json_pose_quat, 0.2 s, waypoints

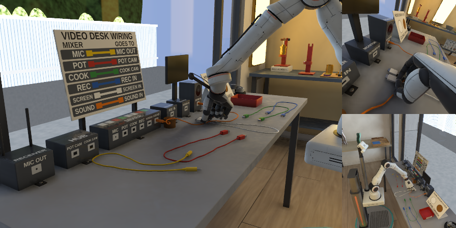R 644 101 0, 33 6 -94, 19 -98 0, 0, tips 25 55 153, 26 76 156, 9 61 97, -14 57 87, -30 57 78. Base. Camera -112 1173 372, 65 -72 -25, -74 -67 0
{"arm": {"position": [0.644, 0.101, 0.000], "rotation": [0.015, -0.981, -0.094, -0.170], "gripper": 0.000, "thumb": [0.025, 0.055, 0.153], "index": [0.026, 0.076, 0.156], "middle": [0.009, 0.061, 0.097], "ring": [-0.014, 0.057, 0.087], "little": [-0.030, 0.057, 0.078]}, "base": [0.000, 0.000, 0.000]}

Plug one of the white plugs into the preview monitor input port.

{"arm": {"position": [0.643, 0.101, 0.001], "rotation": [0.014, -0.981, -0.096, -0.167], "thumb": [0.025, 0.060, 0.151], "index": [0.027, 0.071, 0.153], "middle": [0.009, 0.061, 0.093], "ring": [-0.014, 0.058, 0.083], "little": [-0.030, 0.058, 0.075]}}
